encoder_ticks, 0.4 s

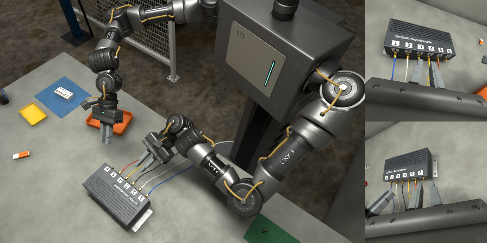R joints 70 45 -77 103 -48 -19 -67, 617 -178 992, 48 47 -74, 44 -86 -26, 15. L joints 51 8 -79 103 -18 -93 -73, 559 -30 957, 81 -3 -59, 7 -99 15, 16. Torso joints 806. Base. Camera 668 384 1786, -34 -48 -81, -82 58 0
2849,2558,1168,3224,1504,1835,1282,15,2629,2141,1144,3223,1841,987,1220,16,806,0,0,2048

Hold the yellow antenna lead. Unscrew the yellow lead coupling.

2833,2560,1166,3205,1522,1839,1262,15,2618,2119,1143,3199,1852,982,1237,16,806,0,0,2048
